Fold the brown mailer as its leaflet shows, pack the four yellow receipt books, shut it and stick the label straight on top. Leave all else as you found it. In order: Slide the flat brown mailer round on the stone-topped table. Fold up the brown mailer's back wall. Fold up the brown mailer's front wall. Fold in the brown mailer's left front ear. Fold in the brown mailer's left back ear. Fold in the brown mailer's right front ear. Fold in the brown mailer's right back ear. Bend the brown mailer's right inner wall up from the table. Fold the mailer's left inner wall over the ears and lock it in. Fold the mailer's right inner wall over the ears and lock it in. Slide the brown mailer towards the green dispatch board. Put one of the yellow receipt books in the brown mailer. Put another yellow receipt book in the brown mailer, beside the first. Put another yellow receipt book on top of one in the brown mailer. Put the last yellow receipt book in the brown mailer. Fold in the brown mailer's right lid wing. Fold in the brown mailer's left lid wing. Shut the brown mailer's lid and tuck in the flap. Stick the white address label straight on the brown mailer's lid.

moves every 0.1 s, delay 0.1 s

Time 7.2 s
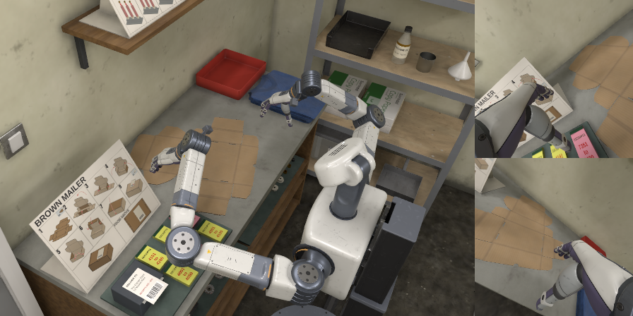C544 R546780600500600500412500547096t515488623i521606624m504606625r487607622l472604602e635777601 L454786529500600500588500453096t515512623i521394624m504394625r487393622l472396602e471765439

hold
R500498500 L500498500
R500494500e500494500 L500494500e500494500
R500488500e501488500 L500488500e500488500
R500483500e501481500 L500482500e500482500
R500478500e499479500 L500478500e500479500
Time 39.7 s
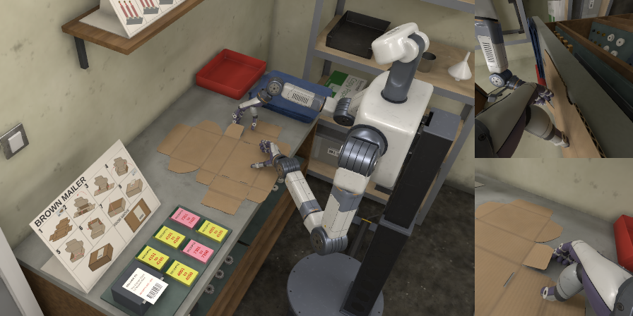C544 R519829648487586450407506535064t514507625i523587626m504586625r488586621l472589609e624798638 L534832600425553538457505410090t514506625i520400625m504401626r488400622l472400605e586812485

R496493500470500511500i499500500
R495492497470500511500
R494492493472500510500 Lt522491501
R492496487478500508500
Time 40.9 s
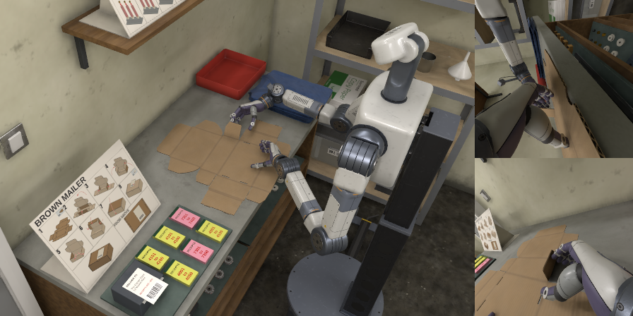C544 R515823640472545415406503533064t514507625i520586626m504586625r488587622l472589609e621801631 L534832600425554538458505410091t513506624i520400625m504401626r488400622l472400605e586812485

R497505503
Lt521490501
hold
R497503502i501500500
hold
Ri501500499
R496502502498504496500t501502500i500499500m500499500r500498500l500498500 Lt522490501
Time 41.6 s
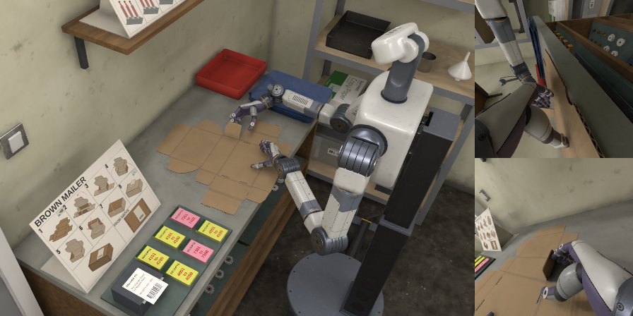C544 R515823640472545415406503533063t514507625i521585626m504586625r488587622l472589609e621801631 L534832600425554538458505410091t513506624i520400625m504401626r488400622l472400605e586812485

R495503501494512490500t501508500i500496500m500497500
R494503501491519484500t501517499i500492500m500495500r500497500l500497500
R493503500490522482500t502526496i500486499m500492499
R493502500490522482500t501517497i500489499m500492499r500497500l500497500
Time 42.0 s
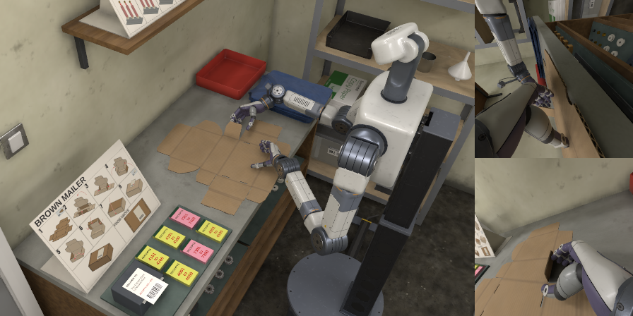C544 R514823640464543417414520548047t516519624i521579625m504582625r488584622l472585609e624803629 L534832600425554538458505410090t513506624i520400625m504401626r488400622l472400605e586812485

R493503500490523482500t499489500i500504500m500500501
R491503500491523482500t500487502i500507501m500501501r500496500l500496500e501503493 Li517507500
R490503500491523481500t501488502l499497500e498500500
R491503500491522481500t500499501i500498501m500497500r500495500l499496500e495498503
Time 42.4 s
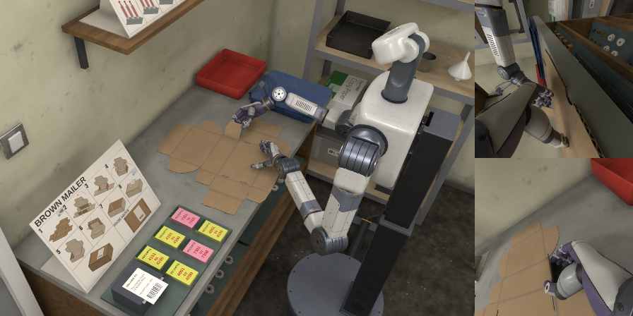C544 R512823639451543424436541564047t515517624i521578625m504579626r488581622l473583609e626805626 L534832600425553538458505410091t513506624i520400625m504401626r488400622l472400605e586812485

R492502500491522482500t500503500i500496500l498495500e492496505
R491502500492521483500t500506500i500500499m500495500r500495500l499495500e488494504 Lt523489501
R490501500493519485500t500502500i500498500m500499500r500496500l500496500e485493503 Li516508502
R490503501494516486500t501509498i500494499m500498499r500494500l500496500e484492505
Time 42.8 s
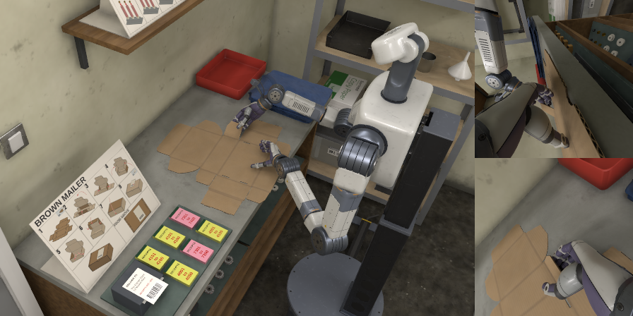C544 R509823639440548436473563573044t515517625i521577625m504575626r488575622l472576609e621803628 L534832600425554538458505409091t513506624i520400624m504401626r488400622l472400605e586812485

R490503501495514488500t502521495i500487498m500496498r500496500l500497500e484490508
R491505502497513488500t502523494i500487497m500494498e485491507
R491507501499512489500t502525491i500486496m500493498e484491504
R491510500502511489500t501510497i500494499m500497500e484491505
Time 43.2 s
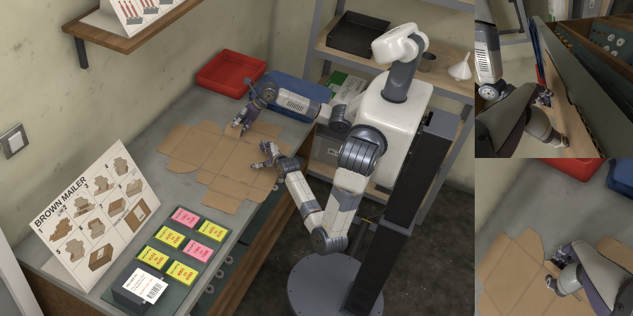C544 R506824639436553444495569572019t517535621i521567624m504571624r488571622l472573609e617800630 L534832600425554538458505410091t513506624i520400625m504401626r488400622l472400605e586812485

R491511500504510490500t501507497i500495499m500498499e484489507
R491514501505509490500t500502500e484489505
R491514501506507491500t500504499i500495499m500499500
R492513500505505492500t501512495i499487497m500491499r500498500l500496500
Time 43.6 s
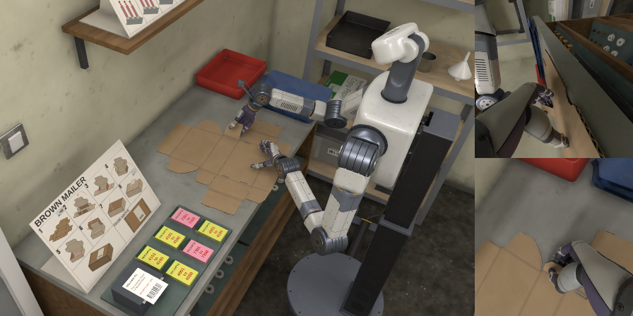C544 R504827640438566457517564575004t517545618i521561622m504567622r488568621l472573609e609795632 L534832600425553538458505410091t513506624i520400625m504401626r488400622l472400605e586812485

R493512500t501514494i499487496m500490499r499495501l500491500
Ri500486496m500491499r499495501l500491500
Rt502513494i500483494l500492500 Li516508502
Rt502514494i500482494m500495499r499499502l500495500
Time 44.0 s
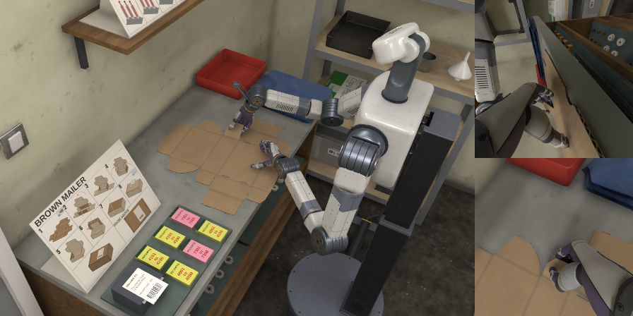C544 R503829640440571463524560576000t517548617i520560623m504559622r488561621l472565609e607794632 L534832600425553538458505410091t513506624i520400625m504401626r488400622l472400605e586812485

Rt502514493i499481493m501495499l500496500 Lt524489501
R494507497t502515493i499480493m501494499l500497500 Li516508501
Ri500479492m500493498r499500501l500497500
R495505497496496503500
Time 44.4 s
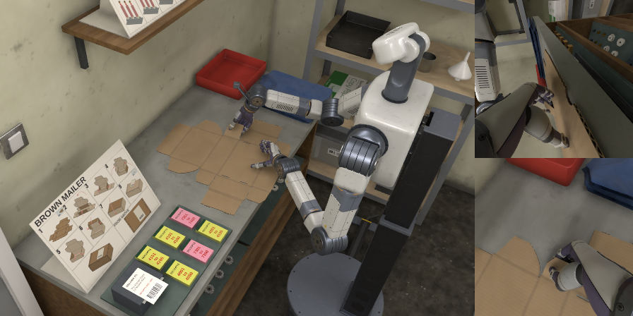C544 R504829641440571463524560576000t517549618i519560625m505558624r487558622l472558609e607794632 L534832600425553539457505410091t513506624i520401626m504401626r488400622l472400605e586812484

R499501498492490508500t502516492i500477491m500492497l500498500
R501497500489483514500 Li516507501
R504494502487479517500i496478490m501494497r501496499 Li516507500
R507493502488477518500t499520490i496479491m501495498
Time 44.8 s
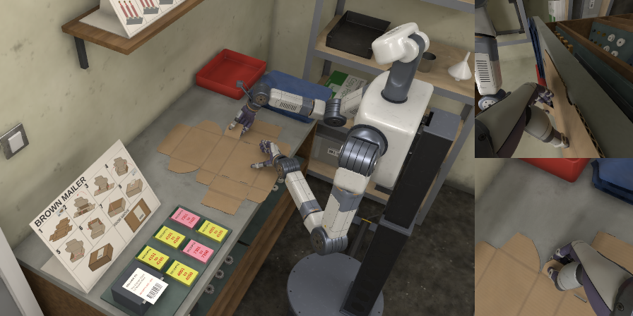C544 R505827640439560448505569573000t520546620i524559625m504556624r487558623l472556609e615796635 L534832600425554538457505410090t513506624i520401626m504401626r488400622l472400605e586812485

R508494502491476518500
R507496502494475518500t499522488i496480491m500496498
R506498502496474519500 Lt523490500
R505499502498474519500
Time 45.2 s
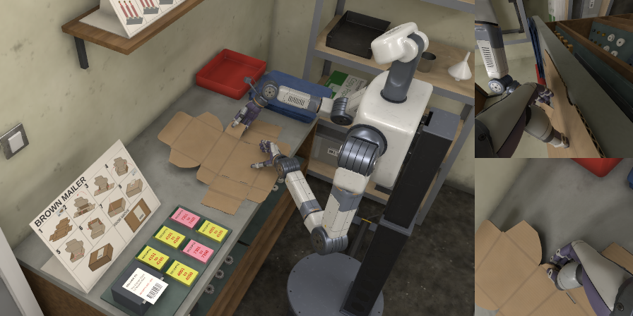C544 R508824640447540425467572561000t519545621i521560625m504557624r488554622l472556609e622797639 L534832600425554538458505409091t513506624i520400625m504401626r488400622l472400605e586812485

R505500501500474520500 Li516508502
R505500500501474519500
R504500499502474520500 Lt523489501i516508502
R504500498503475520500
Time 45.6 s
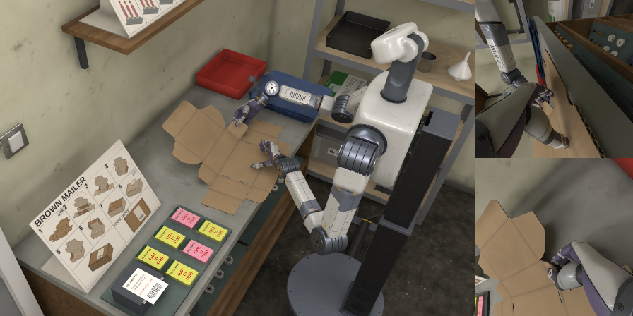C544 R510823640463531412437561548000t519545621i519561625m504557624r488554622l472556609e621795640 L534832600425554538457505410091t514507624i520401625m504401626r488400622l472400605e586812484

R503500496504476521500
R503500495505476521500t499522487i501477490 Lt524489501
R502500494505476522500
R502499492506476522500i500478491m500498500
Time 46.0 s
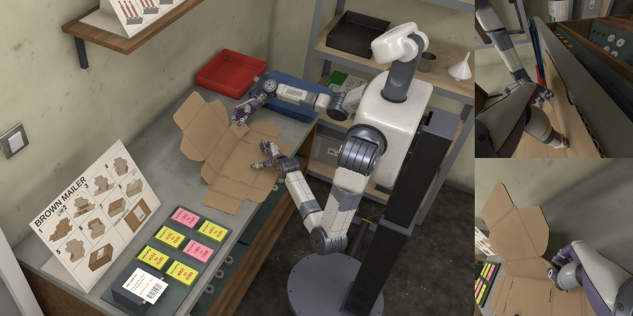C544 R514823640485531406410535526000t519544621i522560625m504555623r488554622l472556609e613791641 L534832600425554539457505410091t514507624i520402626m504401626r488400622l472400605e586812484

R500497491506477523500
R499497492505482519500 Lt523488501
R497498492503489512500t500525486m500499500 Li517505500
hold
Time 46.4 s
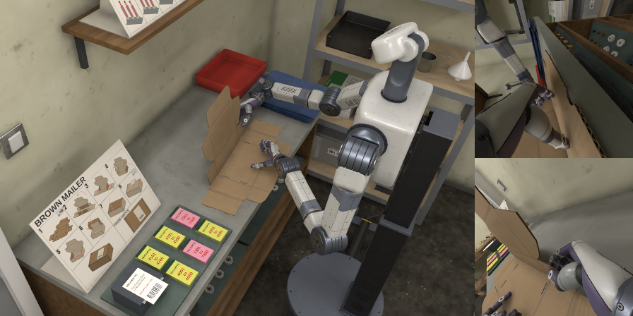C544 R516822640500538407401509504000t517543621i524557624m504556624r488554622l472556609e606787642 L534832600425554539457505410091t514508624i520402626m504401626r488400622l472400605e586812484

R496500494i496484493m501498499r500496498
Lt523488501
R497501495500498502500 Li517505501
R499501496503491508500
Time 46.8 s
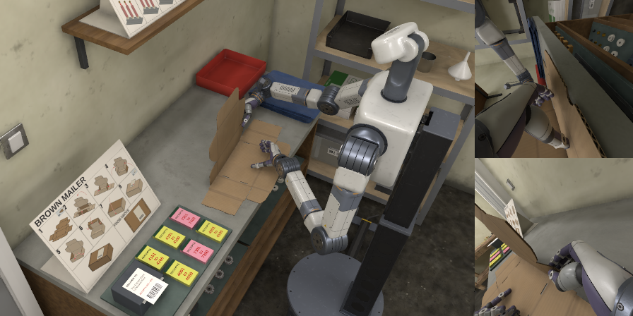C544 R516822639501538408400507502000t514544621i520557624m505557624r487555622l472556609e605786642 L534832600425554538458505410091t514507624i520401625m504401626r488400622l472400605e586812485

R501501496506484516500t505524486m500496498 Li517505501
R503501496509480521500
R504501496511480523500
R506501495512481523500
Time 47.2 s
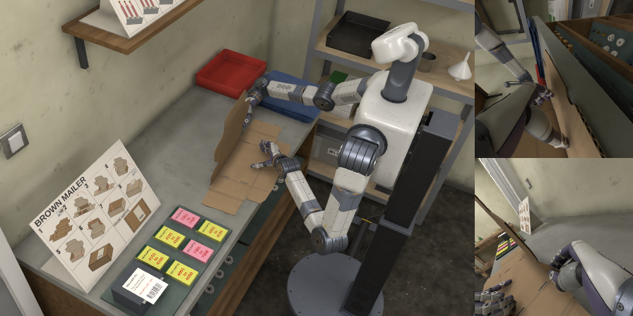C544 R517821638509548413402487483000t514544621i519557624m505557624r487554622l472556609e598779643 L534832600425554538458505409091t514506624i520401625m504401626r488400622l472400605e587812485

R507502495513482524500t506525486r501498499
R509503494514484524500
R511505493515485525500
R513508492516487525500
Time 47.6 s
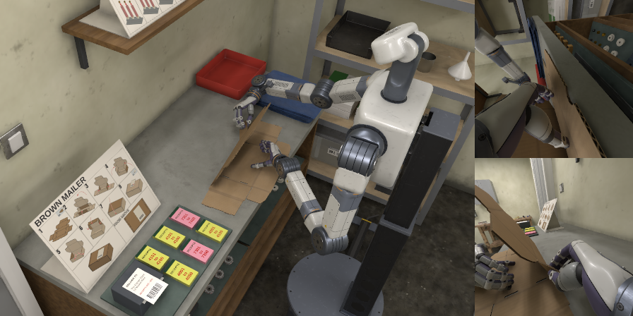C544 R521821636509567426417465458000t515543621i519557624m505557624r488554621l472556609e600782642 L534832600425554538458505409091t514506624i520401625m504401626r488400622l472400605e587812485

R514510492516489524500
R513512492514491521500t506526485r500499500e530522499
R510512493511493516500
R507511495506496509500 Li517505500
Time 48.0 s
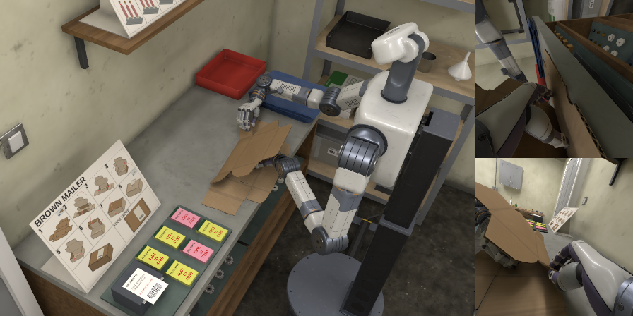C544 R524823635497580441434454441000t515543621i519558624m504558624r488554621l472556609e609788642 L534832600425554538458505409091t514506624i520401625m504401626r488400622l472400605e586812485

Lt522489501
Rt504523488m500492497r500496498
hold
hold
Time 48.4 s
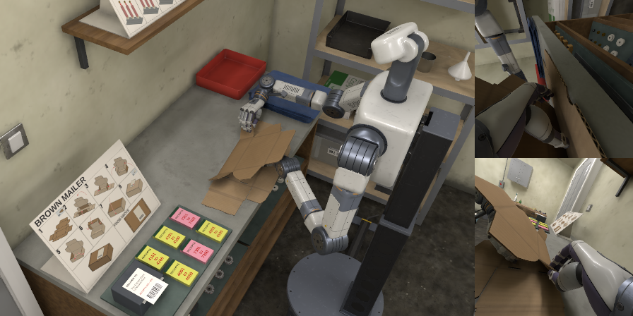C544 R525824634491583445440451437000t515543621i519558624m504558624r488553621l472556609e612790642 L534832600425554538458505409091t514507624i520401625m504401626r488400622l472400605e587812485

R502509496501498498500
Rt505524487r501499500
Rr501498499 Li517505501
hold
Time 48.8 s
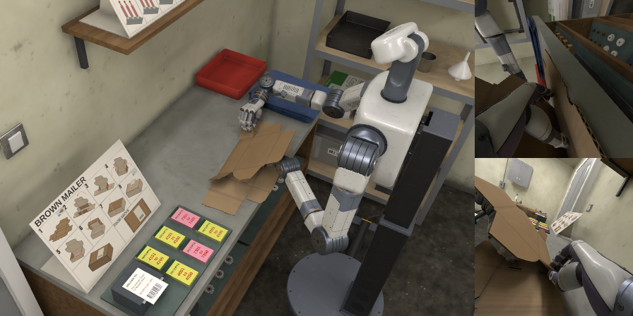C544 R525824634491583445440451437000t514543621i519558624m504557624r488552621l472556609e612790642 L534832600425554538458505409091t514507624i520401625m504401626r488400622l472400605e587812485

hold
hold
hold
Li517505501
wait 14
R498507499492504493500
R495504502484510488500
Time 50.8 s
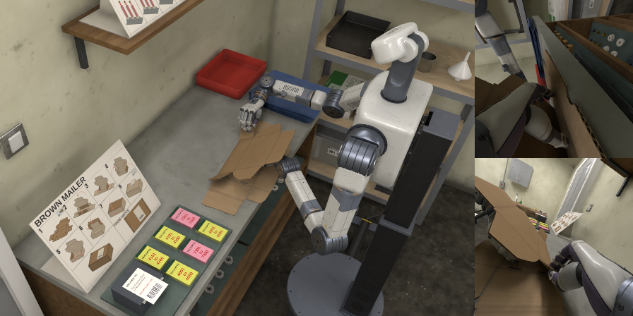C544 R525823634492581442438451439000t515543621i519557624m504557624r488552620l472556609e611790642 L534832600425554538458505409091t514506624i520401626m504401626r488400622l472400605e587812485

R491502504479514483500
R489500505480515481500
R487500506482516479500i501486495m500495498 Li517505500
R487501506484516477500
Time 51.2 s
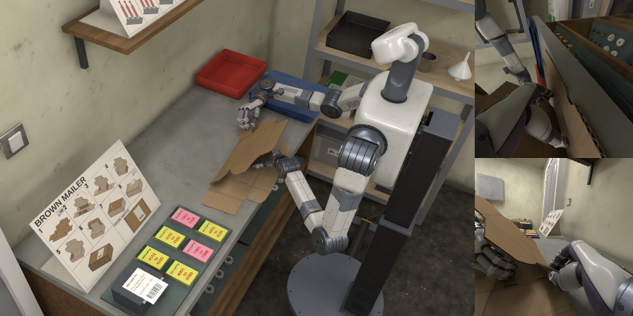C544 R522822636495564424417455467000t514542621i519556624m504556624r488554621l472556609e609790640 L534832600425554538458505409091t514506624i520401625m504401626r488400622l472400605e586812485

R488502506485515477500t505527486i500484494m501493497l500499500
R488503506486515477500m501492497l500498500
R490503504488514480500
R492504503491512483500 Li517505501
